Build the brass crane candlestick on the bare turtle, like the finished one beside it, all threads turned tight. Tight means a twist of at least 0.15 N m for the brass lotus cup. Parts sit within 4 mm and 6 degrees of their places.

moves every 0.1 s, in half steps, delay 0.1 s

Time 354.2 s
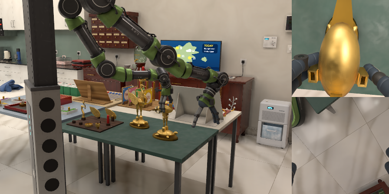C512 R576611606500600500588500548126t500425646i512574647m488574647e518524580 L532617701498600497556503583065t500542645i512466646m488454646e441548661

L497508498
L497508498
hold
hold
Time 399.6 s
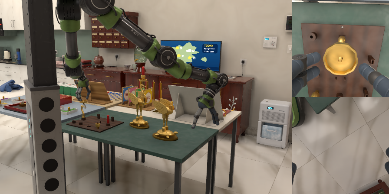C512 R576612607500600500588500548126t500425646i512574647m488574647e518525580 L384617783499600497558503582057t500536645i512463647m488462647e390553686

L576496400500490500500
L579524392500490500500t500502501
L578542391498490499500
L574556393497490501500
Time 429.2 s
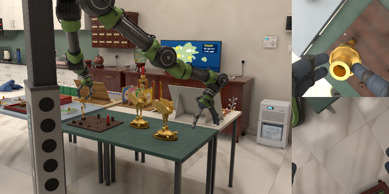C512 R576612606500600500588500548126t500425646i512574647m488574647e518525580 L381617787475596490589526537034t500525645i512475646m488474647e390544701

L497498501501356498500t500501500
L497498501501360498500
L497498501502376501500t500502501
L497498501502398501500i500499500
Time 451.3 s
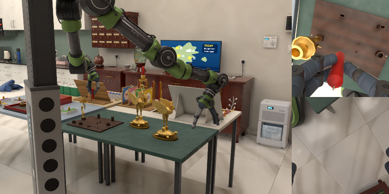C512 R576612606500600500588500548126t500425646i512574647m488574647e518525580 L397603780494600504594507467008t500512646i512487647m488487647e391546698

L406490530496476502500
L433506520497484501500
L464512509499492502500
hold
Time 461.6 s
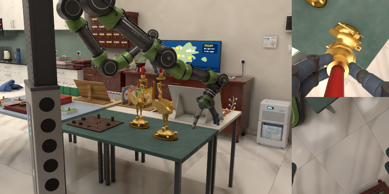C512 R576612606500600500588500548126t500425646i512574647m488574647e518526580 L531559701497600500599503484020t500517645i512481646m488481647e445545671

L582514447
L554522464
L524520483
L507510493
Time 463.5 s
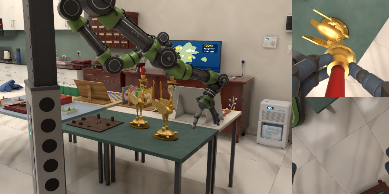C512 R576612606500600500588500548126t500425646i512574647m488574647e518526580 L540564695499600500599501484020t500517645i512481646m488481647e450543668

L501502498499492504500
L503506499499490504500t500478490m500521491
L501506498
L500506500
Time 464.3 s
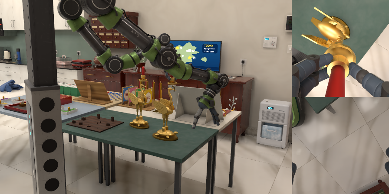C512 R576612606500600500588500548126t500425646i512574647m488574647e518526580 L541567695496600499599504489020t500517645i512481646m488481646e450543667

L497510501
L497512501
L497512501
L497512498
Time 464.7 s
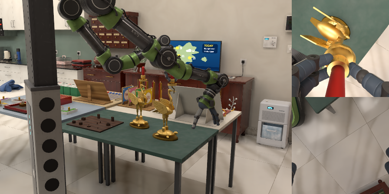C512 R576612606500600500588500548126t500425646i512574647m488574647e518526580 L541569695496600499599504489020t500517645i512481646m488481646e450543667

L497510498
L497508498
hold
hold
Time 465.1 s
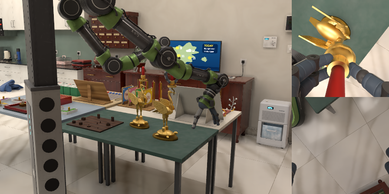C512 R576612606500600500588500548126t500425646i512574647m488574647e518526580 L541571695496600499599503488020t500517645i512482646m488481646e449544667

hold
Lt500488496i500511496m500511496
Lt500500501i500501500m500501500
Lt500501500i500499500m500499500
L497498501t500502499i500497500m500497500
Lt500503499i500496500m500496500
L498498496t500509500i500492500m500492500
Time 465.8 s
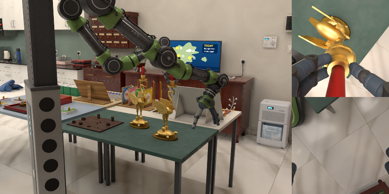C512 R576612606500600500588500548126t500425646i512574647m488574647e518526580 L541571695496600499599504489028t500522645i512477646m488477647e449544667

L495496479t500514500i500488500m500488500
L493492457m500491500
L489488434t500507500
L486486418
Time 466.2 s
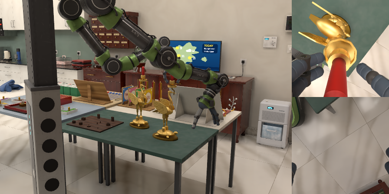C512 R576612606500600500588500548126t500425646i512574647m488574647e518526580 L540569688497600499599503489051t500534645i512467646m488467647e448545664

L477486409
L467484407
L453486409
L441486413
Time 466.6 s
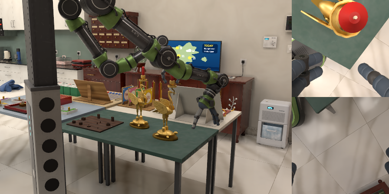C512 R576612606500600500588500548126t500425646i512574647m488574647e518526580 L534567673497600500599503489051t500535645i512466646m488467647e444549658

L435488419499500502500
L434488423
L445490438
L460494453
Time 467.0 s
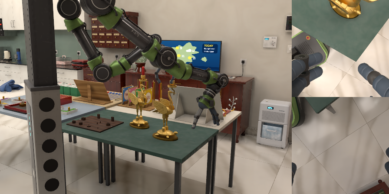C512 R576612606500600500588500548126t500425646i512574647m488574647e518526580 L525566662496600499599504489052t500535645i512466646m488467647e436554652

L477496474
hold
hold
hold
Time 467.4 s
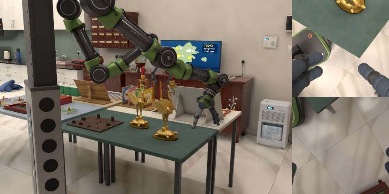C512 R576612606500600500588500548126t500425646i512574647m488574647e518526580 L522565659496600499599504489052t500535645i512466646m488467647e434554651

hold
hold
hold
hold
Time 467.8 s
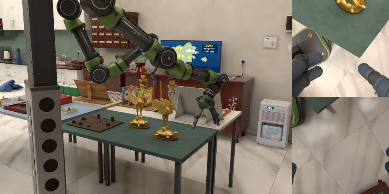C512 R576612606500600500588500548126t500425646i512574647m488574647e518526580 L522565659496600499599504489052t500535645i512466646m488467647e434554651

hold
hold
hold
hold
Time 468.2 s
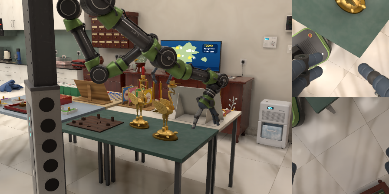C512 R576612606500600500588500548126t500425646i512574647m488574647e518526580 L522565659496600499599504489052t500535645i512466646m488467647e434554651

done
